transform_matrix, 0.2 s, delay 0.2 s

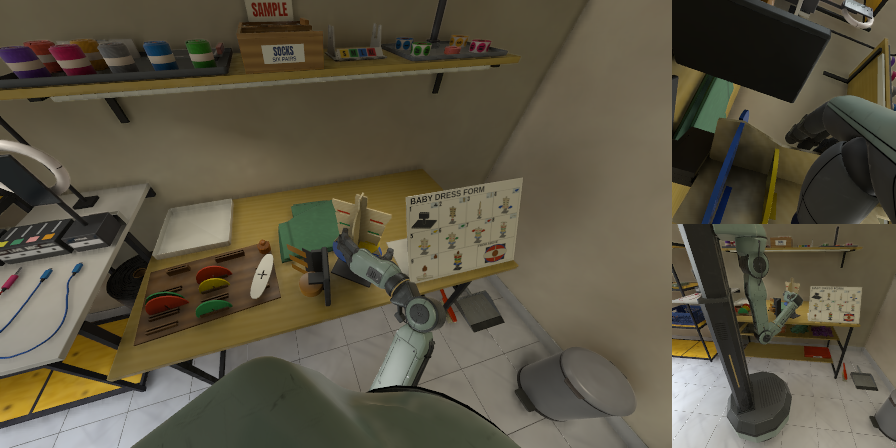R 426 339 978, 68 69 -25, -67 72 18, 115, tips 19 -23 142, 27 128 148, 5 127 149, -16 127 145. Base. Head 51 46. Camera 81 63 1520, 44 54 -72, 77 -63 0
matrix: -0.309 -0.670 0.676 0.426 -0.048 0.720 0.692 0.339 -0.950 0.181 -0.254 0.978; gripper: 0.115; thumb: 0.019 -0.023 0.142; index: 0.027 0.128 0.148; middle: 0.005 0.127 0.149; ring: -0.016 0.127 0.145
base: 0.000 0.000 0.000
head: 0.883 0.802

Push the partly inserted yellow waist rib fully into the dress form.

matrix: -0.313 -0.692 0.651 0.426 -0.035 0.693 0.720 0.338 -0.949 0.203 -0.241 0.978; gripper: 0.104; thumb: 0.019 -0.010 0.148; index: 0.027 0.110 0.150; middle: 0.005 0.109 0.150; ring: -0.016 0.109 0.146
